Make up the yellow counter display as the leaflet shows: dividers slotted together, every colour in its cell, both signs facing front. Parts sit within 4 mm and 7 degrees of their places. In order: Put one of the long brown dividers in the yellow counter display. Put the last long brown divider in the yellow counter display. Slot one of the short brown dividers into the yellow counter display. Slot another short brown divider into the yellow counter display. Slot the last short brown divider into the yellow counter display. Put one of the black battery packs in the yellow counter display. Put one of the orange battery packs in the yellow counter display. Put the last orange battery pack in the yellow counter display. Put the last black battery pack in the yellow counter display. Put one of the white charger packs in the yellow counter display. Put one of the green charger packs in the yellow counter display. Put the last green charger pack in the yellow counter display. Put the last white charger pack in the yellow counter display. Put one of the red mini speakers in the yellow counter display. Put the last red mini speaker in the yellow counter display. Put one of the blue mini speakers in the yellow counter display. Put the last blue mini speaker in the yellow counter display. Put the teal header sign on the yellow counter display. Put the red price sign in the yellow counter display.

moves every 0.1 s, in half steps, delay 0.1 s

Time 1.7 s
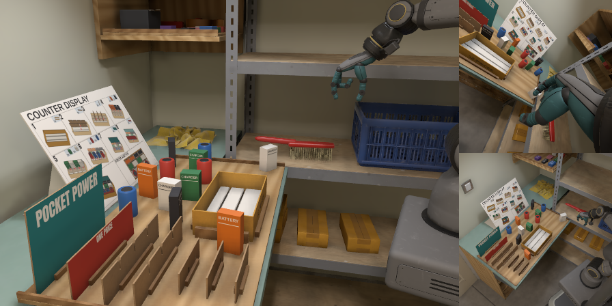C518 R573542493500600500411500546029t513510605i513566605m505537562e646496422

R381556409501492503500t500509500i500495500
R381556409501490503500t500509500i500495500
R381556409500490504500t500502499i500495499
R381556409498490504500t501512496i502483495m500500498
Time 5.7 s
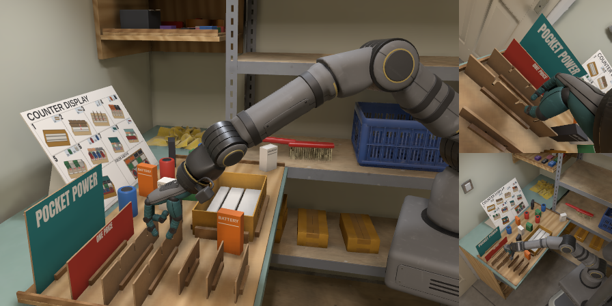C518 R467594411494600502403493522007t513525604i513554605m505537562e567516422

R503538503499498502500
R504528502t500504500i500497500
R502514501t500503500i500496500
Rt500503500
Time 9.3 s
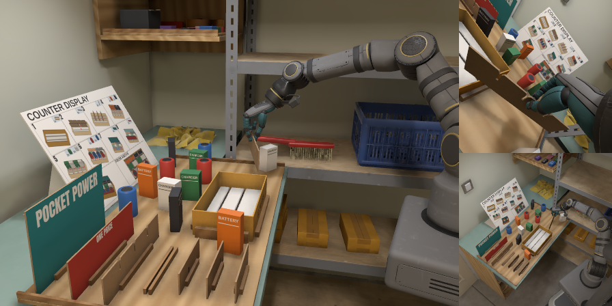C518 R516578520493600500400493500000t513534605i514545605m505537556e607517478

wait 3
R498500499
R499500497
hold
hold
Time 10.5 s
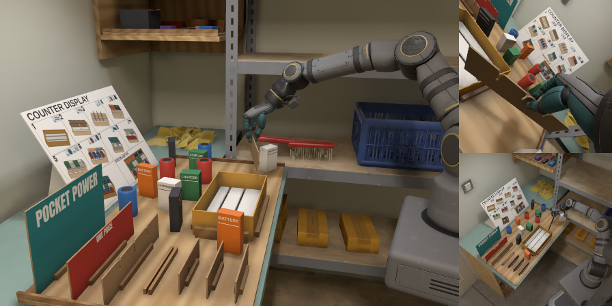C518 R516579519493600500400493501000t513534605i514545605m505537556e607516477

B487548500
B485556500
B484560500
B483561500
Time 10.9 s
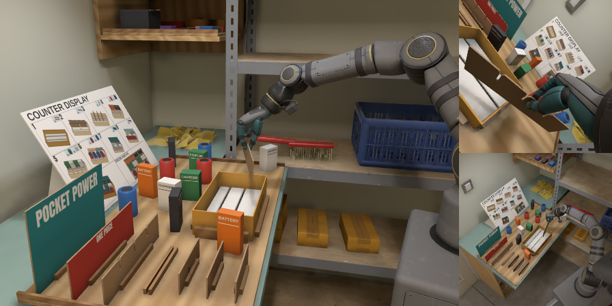C518 R512579502493600500400493500000t513534605i514545605m505537556e603516460

B484559499
B486551500
B490538500
B494523500
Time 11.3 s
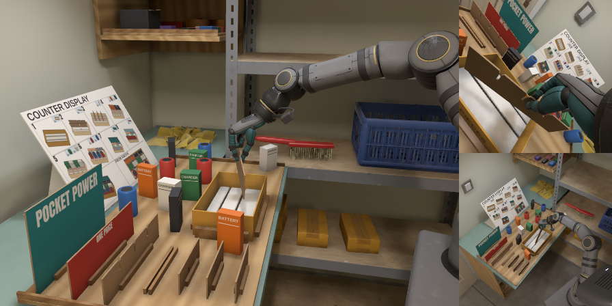C518 R506579478493600500400493501000t513534605i514545605m505537556e598515436

hold
hold
hold
hold
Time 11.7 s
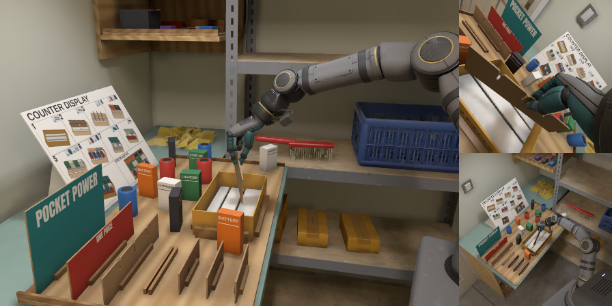C518 R504579473493600500400493501000t513534605i514545605m505537556e596516430

hold
hold
R499500488
R497502483
R497510483
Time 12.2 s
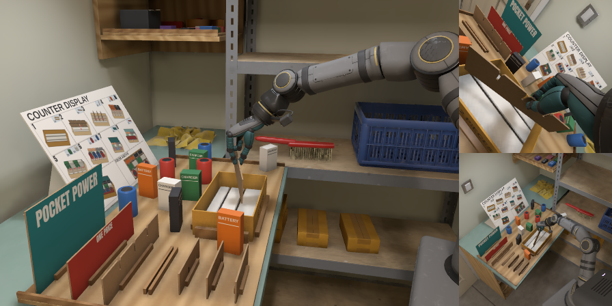C518 R504579473493600500400493501000t513534605i514545605m505537556e596515430

R499520488
R501520494
hold
hold
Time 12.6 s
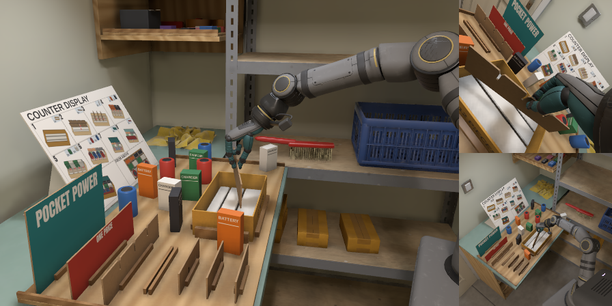C518 R504581471493600500400493501000t513534605i514545605m505537556e596515430

hold
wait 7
Rt500506498
hold
R503500493
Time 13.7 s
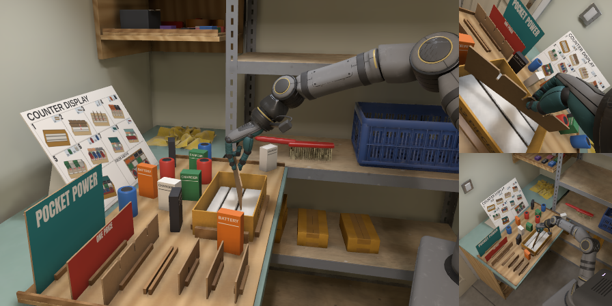C518 R504582471493600500400493501000t513534605i514545605m505537556e596516430

hold
hold
hold
hold
R502502496496508498500
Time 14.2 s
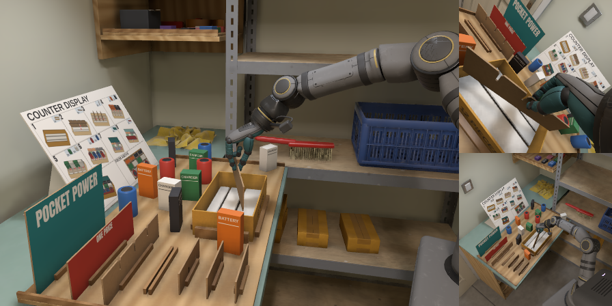C518 R504582471493600500400493501000t513534605i514546605m505537556e596515430

R502508495495514498500
R503520493493516497500
R502534495495514498500
R504546495496512498500
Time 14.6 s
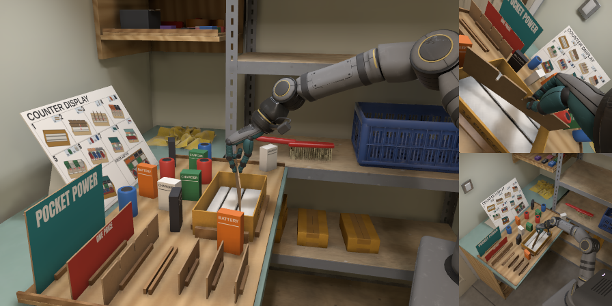C518 R504584470494600497400495507000t513534605i514546605m505537556e596515429

R503552497500512500500
R504540495500518500500
R504526495502524501500
R506512496502530501500
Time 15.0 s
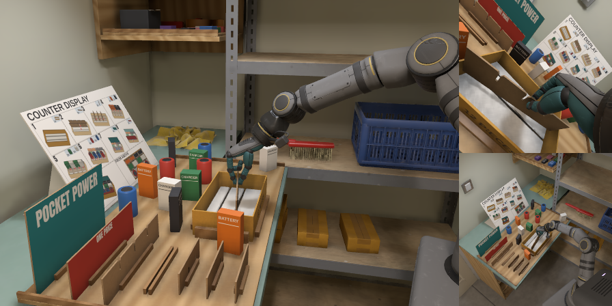C518 R505591470494600496401495514000t513534605i514546605m505537556e595516430

R506506496502528501500
R504502495500520500500
hold
R502500496500504500500
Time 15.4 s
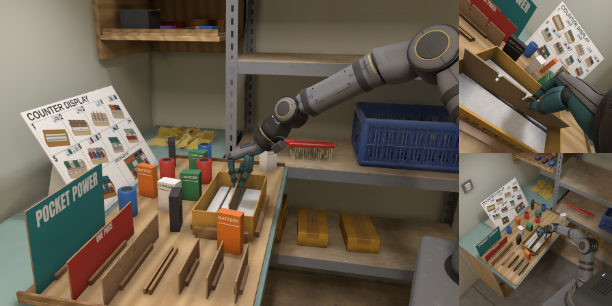C518 R505593470494600498405495530000t512534605i514546605m505537556e593512426

hold
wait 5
R501500498499504502500
R502502501497508501500
R503506499
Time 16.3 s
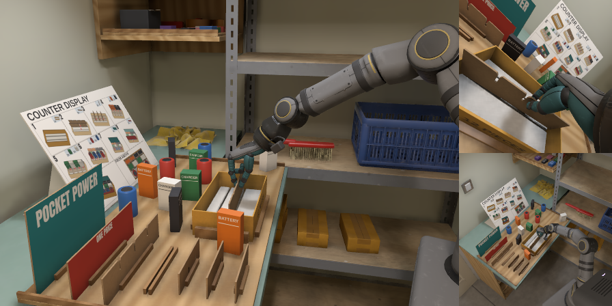C518 R505593470494600498405495531000t512534605i514546605m505537556e593512426

R501512498
R502518496
R502524496
R502526496
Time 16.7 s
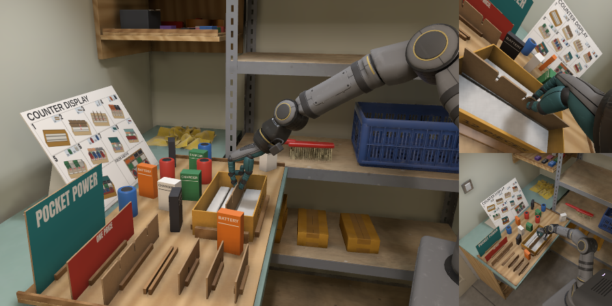C518 R505594470493600497406495534000t512534605i514546605m505537556e592512426

R502528496t502506498i500495499
hold
R501510498
hold
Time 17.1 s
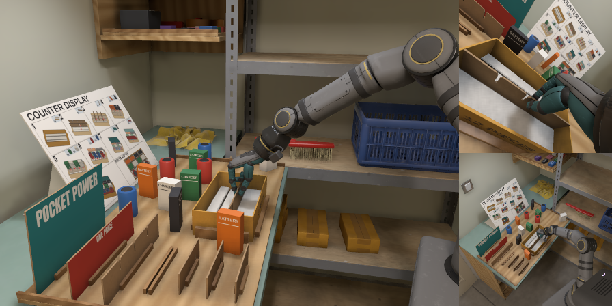C518 R505599470493600497406495534000t513535604i513546606m505537556e592514427

hold
hold
R502500496
hold
hold
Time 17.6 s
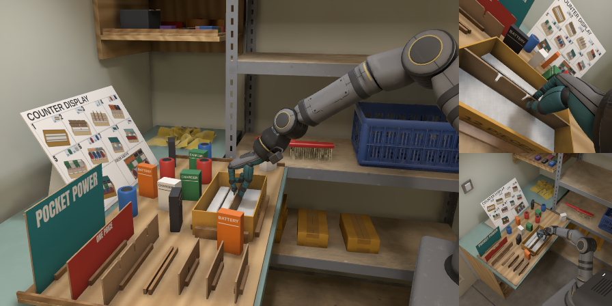C518 R505599470493600497406495534000t513534604i514546606m505537556e592514428

hold
Rt501503499i501497499
Rt501500500i500499500
R501498498t500499500i500501500
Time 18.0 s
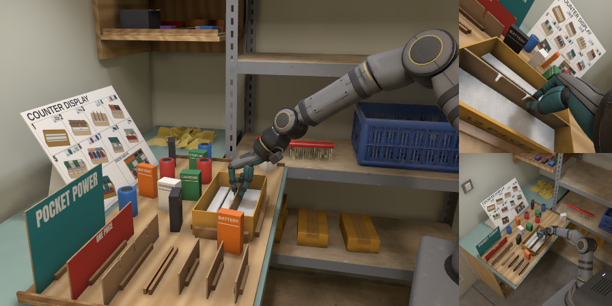C518 R505599470493600497406495534000t513534605i514546606m505537556e592514427

R502496496t500498500i500502500
R502484496t500498500i500503500
R500466496t500497500i499503500
R495432491t500494500i499506500m500500502
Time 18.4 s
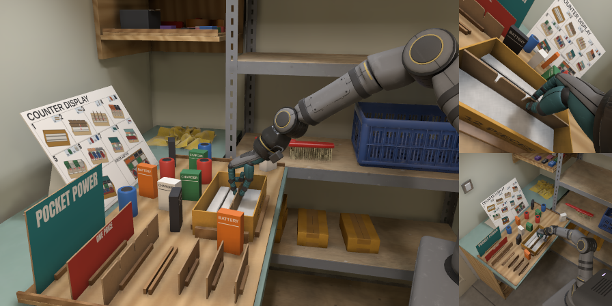C518 R505598470493600497406495534000t513532605i514548606m505537556e592514427

R486406483i499504500
R465402456502498501500
R440418429502496501500t500499500m500500502
R418456404502494501500t500498500i500501499
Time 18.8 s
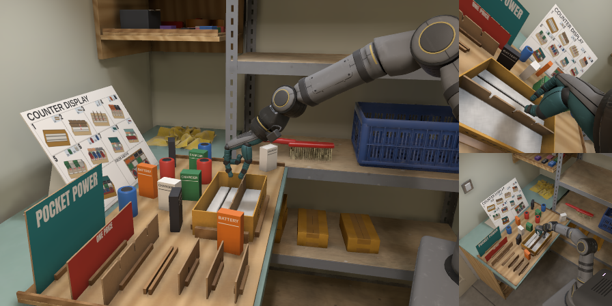C518 R503586468493600497406494534005t513527605i513552606m505537558e592508422

R404488391503492499500m500500502
R399514387504492500500m500500502
R398522384504492500500i500501500m500500502
R401528383504492502500m500500502
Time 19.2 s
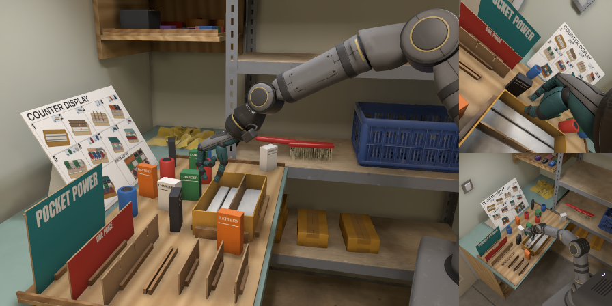C518 R486582450494600498405494530007t512525605i513553605m505537560e583506414

R401528383504492502500
R400528385504492502500
R400526385504494500500
R403526389504494500500
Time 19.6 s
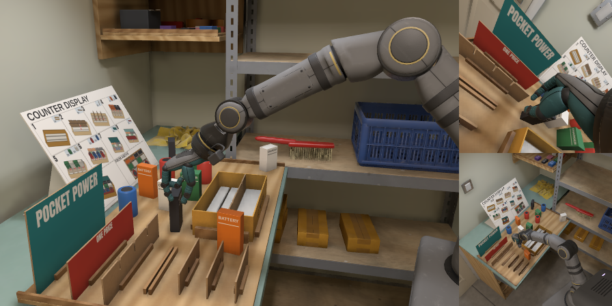C518 R472586434493600499404494526007t512525605i513553605m505537562e570509407

R412526397504494500500
R434526422504494502500
R457524448
R481516474
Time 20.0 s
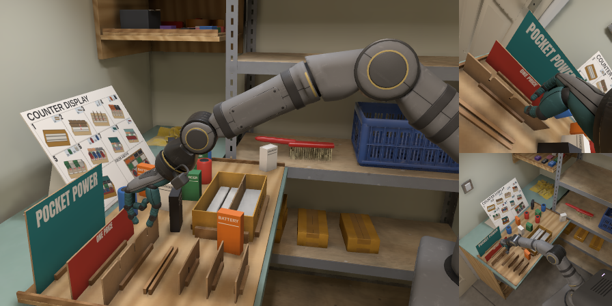C518 R456591416494600501403494522007t512525605i513553605m505537562e558516398

R493510486
hold
hold
R502500496
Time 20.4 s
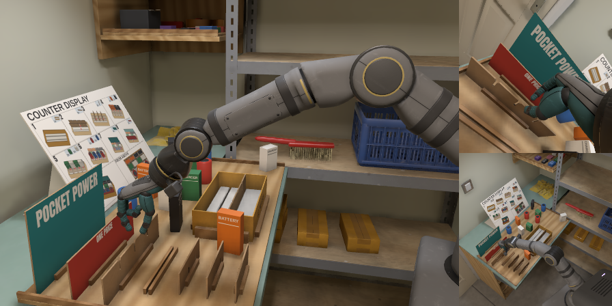C518 R454592414493600502403493521007t512525605i513553605m505537562e556518396

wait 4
R501516498
R501530498t500503500i500498500
R501544498t500506500i500496500
R501544498
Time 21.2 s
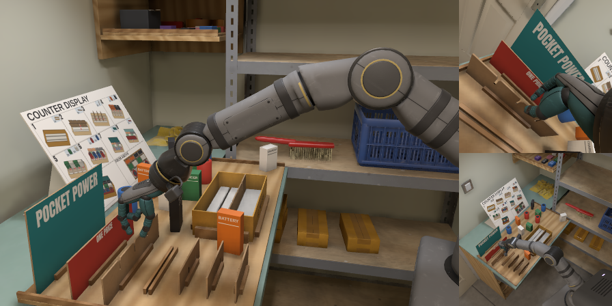C518 R454595414493600502403493521006t513526605i513553605m505537562e556519396

R503534497t500505500i500496500
Rt500505500i500496500
Rt500505500i500496500
Rt500505500i501495500
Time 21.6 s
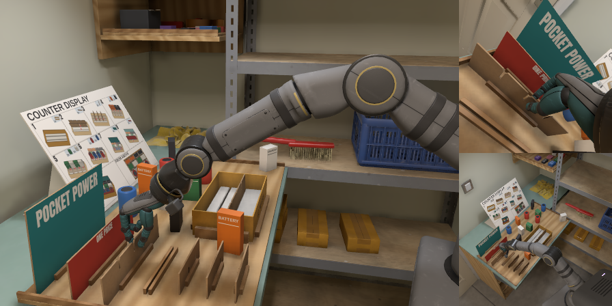C518 R454600414493600501403493521000t513532605i513548605m505537562e554521397

Rt500501500
Rt501504498i501496498
Rt501506497i501495497m500500497
R502498496t501508497i501495498
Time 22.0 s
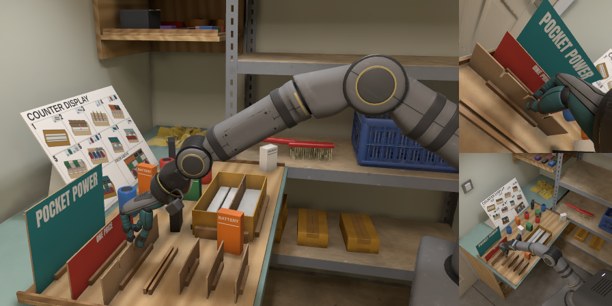C518 R454600414493600502403493521000t513534605i514546605m505537562e554521397

R502486496i500494499
R502468496m500500497
R501436498t500506499i501493498
R501402498
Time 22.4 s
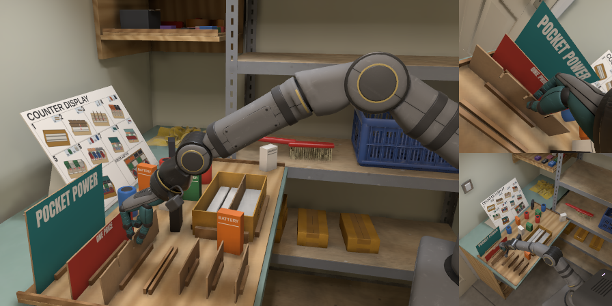C518 R454598414493600502403493521000t513535604i513546606m505537559e555520397

R503372499
R506358505
R525368528500496500500
R544390559500494500500
